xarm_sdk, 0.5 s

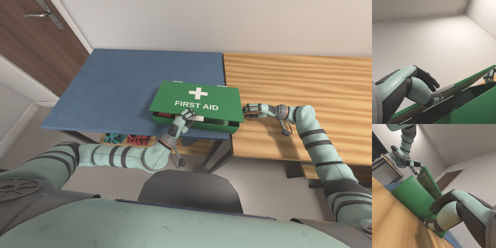R 466 -229 857, 14 71 -69, 12 68 72, 20, tips 13 23 104, 18 55 105, 3 56 105. L 374 9 936, 68 -58 -45, -53 3 -85, 14, tips 13 -26 104, 17 -52 105, 4 -52 105. Base. Head 6 54. Camera 132 6 1342, 46 6 -88, 10 -99 -1
right.set_servo_cartesian([465.9, -229.3, 856.9, 133.8, 0.4, 169.2])
right.set_gripper_position(210)
right.move_thumb(12.9, 23.1, 104.0)
right.move_index(17.6, 55.4, 105.3)
right.move_middle(3.3, 55.9, 105.4)
left.set_servo_cartesian([373.8, 8.9, 936.5, -117.8, -16.3, -121.6])
left.set_gripper_position(147)
left.move_thumb(12.7, -25.8, 104.4)
left.move_index(17.3, -52.4, 105.3)
left.move_middle(3.7, -52.3, 105.0)
base.move(0.0, 0.0, 0.0)
head.move(5.8, 54.4)

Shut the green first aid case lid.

right.set_servo_cartesian([481.3, -221.3, 853.8, 134.0, 0.3, 171.5])
right.set_gripper_position(209)
right.move_thumb(12.9, 23.3, 104.0)
right.move_index(17.9, 56.0, 105.3)
right.move_middle(3.3, 56.6, 105.8)
left.set_servo_cartesian([371.6, 9.1, 926.3, -116.2, -15.6, -122.0])
left.set_gripper_position(125)
left.move_thumb(13.4, -27.2, 104.2)
left.move_index(17.3, -52.3, 105.3)
left.move_middle(3.7, -52.8, 105.0)
base.move(0.0, 0.1, 0.0)
